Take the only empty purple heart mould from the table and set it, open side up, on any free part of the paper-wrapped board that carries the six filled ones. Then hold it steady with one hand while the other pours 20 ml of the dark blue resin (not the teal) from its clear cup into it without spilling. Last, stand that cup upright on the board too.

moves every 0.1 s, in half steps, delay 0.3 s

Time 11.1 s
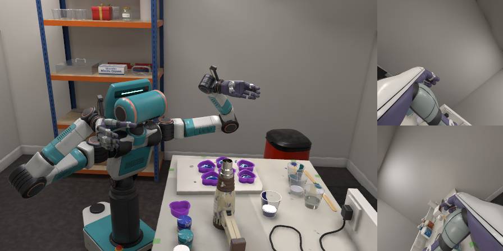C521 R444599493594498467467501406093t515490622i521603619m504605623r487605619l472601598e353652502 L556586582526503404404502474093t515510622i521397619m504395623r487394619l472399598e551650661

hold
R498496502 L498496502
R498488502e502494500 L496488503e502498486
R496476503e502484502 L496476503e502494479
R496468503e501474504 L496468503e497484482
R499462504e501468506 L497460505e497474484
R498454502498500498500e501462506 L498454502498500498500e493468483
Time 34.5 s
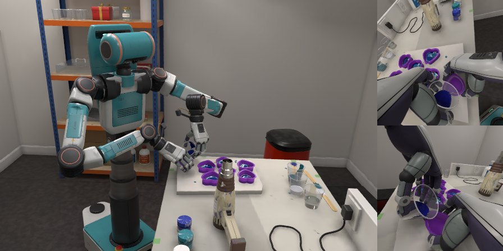C521 R493666568538584538579491440052t515513622i521582623m504578623r488575620l473576607e386643521 L500655577466591523444461573057t515491623i521417623m504421623r488425620l472424608e533628657

L496494499516500489500t499494499m501507499e511464459
L497490496522500484500e509458446
L495490493529500483500e506456432
L494490491531500480500e501454423
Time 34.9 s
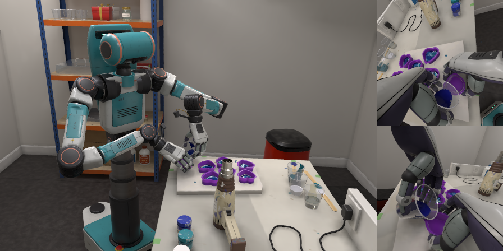C521 R493666568538584537579491439052t515513622i521582623m504578623r488575620l473576607e386643521 L499655577471591531442458570057t515491623i521417623m504421623r488425620l472424608e534624650

L494490491531500480500e497448425
R500498500 L495488493527500481500e497434434
L495490493524500484500e494430442
L493494495518500489500e492448455
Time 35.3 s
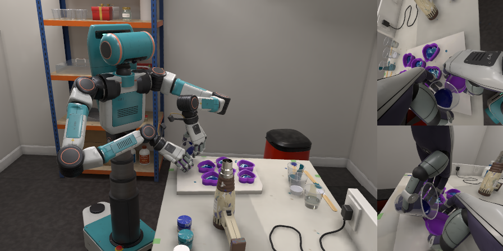C521 R493666568538584538579491439052t515513622i521582623m504578623r488575620l473576607e386643521 L499653576482586547437453562057t515491623i521417623m504421624r488425620l472424608e535616638

R498498500 L495496497511500492500e493466471
L500498498505500495500
L502498500
hold
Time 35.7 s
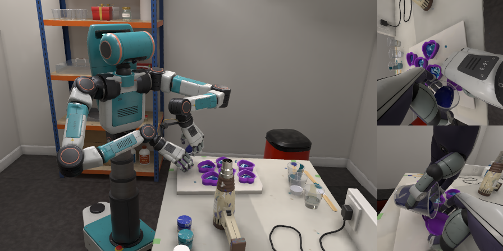C521 R493666568538584537579491439052t515513622i521582623m504578623r488575620l473576607e385643522 L498651575492577563431450552057t515491623i521417623m505421624r488425620l472424608e533602624

Lt500490498i500506500m500510499l500503500
hold
hold
hold
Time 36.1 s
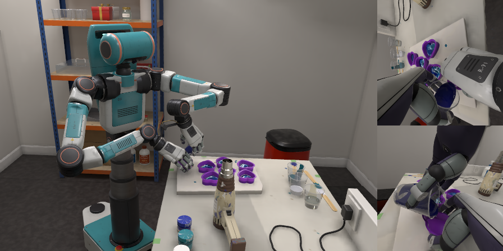C521 R493666568538585538579491440052t515513622i521582623m504578623r488575620l473576607e386642522 L498651575493576564430451551057t515491623i521417623m505421624r488425620l472424608e533601624

hold
hold
hold
hold
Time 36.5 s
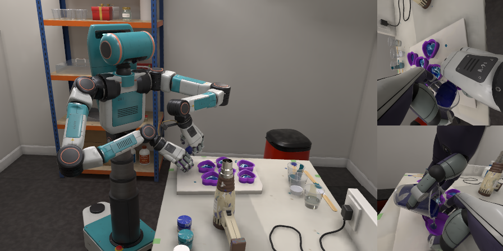C521 R493666568538584538579491440052t515513622i521582623m504578623r488575620l473576607e386642521 L498651575493576564430451551056t516491623i521418623m504422624r488425620l472427608e533601624

L498498500
hold
hold
hold
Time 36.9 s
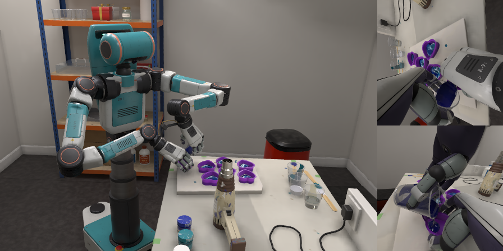C521 R493666568538584538579491440052t515513622i521582623m504578623r488575620l473576607e386643521 L498651575493576564430451551056t516491623i521418623m504422624r488425620l472427608e533601624

hold
R500498502
hold
L500500500
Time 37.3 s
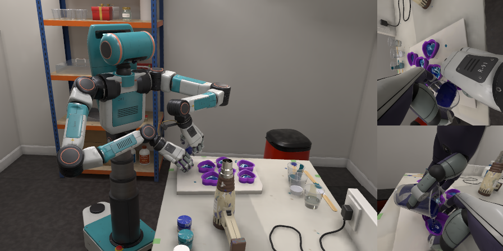C521 R493666568538584538579491440052t515513622i521582623m504578623r488575620l473576607e386643521 L498651575493576564430451551056t516491623i521418623m504422624r488425620l472427608e533601624

hold
hold
R498500500
hold
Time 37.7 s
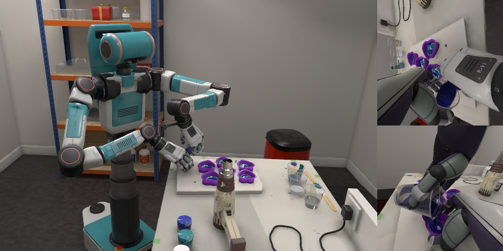C521 R493666568538584538579491440052t515513622i521582623m504578623r488575620l473576607e386643522 L498651575493576564430451551056t516491623i521418623m504422624r488425620l472427608e533601624

hold
R500498502
L500498500
hold
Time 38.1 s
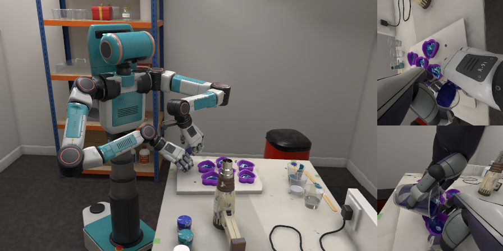C521 R493666568538584537579491439052t515513622i521582623m504578623r488575620l473576607e386643521 L498651575493576564430451552056t516491623i521418623m504422624r488425620l472427608e533601624

hold
hold
hold
L500502502495500505500e509494517
